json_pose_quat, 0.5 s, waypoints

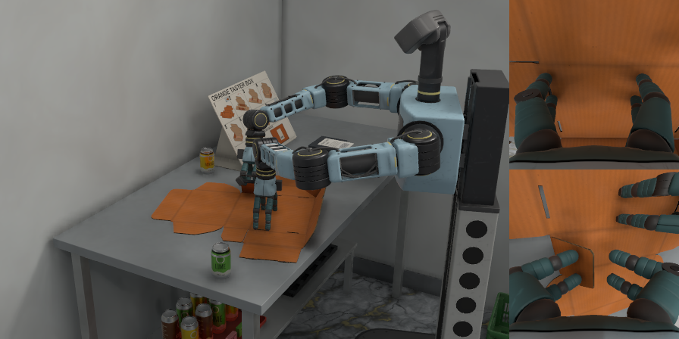R 570 -74 47, 0 31 -95, -1 95 31, 35, tips 19 -26 110, 19 25 109, -19 25 109, -19 -25 110. L 500 53 14, 0 0 -100, 1 -100 0, 112, tips 19 66 131, 19 -66 131, -19 -66 131, -19 66 131. Base. Camera 163 1829 922, 19 -90 -38, -98 -20 0
{"right": {"position": [0.570, -0.074, 0.047], "rotation": [0.002, -0.006, 0.987, 0.158], "gripper": 0.035, "thumb": [0.019, -0.026, 0.110], "index": [0.019, 0.025, 0.109], "middle": [-0.019, 0.025, 0.109], "ring": [-0.019, -0.025, 0.110]}, "left": {"position": [0.500, 0.053, 0.014], "rotation": [0.002, 1.000, 0.007, 0.002], "gripper": 0.112, "thumb": [0.019, 0.066, 0.131], "index": [0.019, -0.066, 0.131], "middle": [-0.019, -0.066, 0.131], "ring": [-0.019, 0.066, 0.131]}, "base": [0.000, 0.000, 0.000]}

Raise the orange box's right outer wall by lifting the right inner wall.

{"right": {"position": [0.572, -0.118, 0.086], "rotation": [0.000, -0.006, 0.993, 0.121], "gripper": 0.034, "thumb": [0.019, -0.025, 0.109], "ring": [-0.019, -0.025, 0.109]}, "left": {"position": [0.500, 0.054, 0.003], "rotation": [0.001, 1.000, 0.006, 0.002], "gripper": 0.101, "thumb": [0.019, 0.062, 0.132], "index": [0.019, -0.061, 0.134], "middle": [-0.019, -0.057, 0.134], "ring": [-0.019, 0.059, 0.134]}}
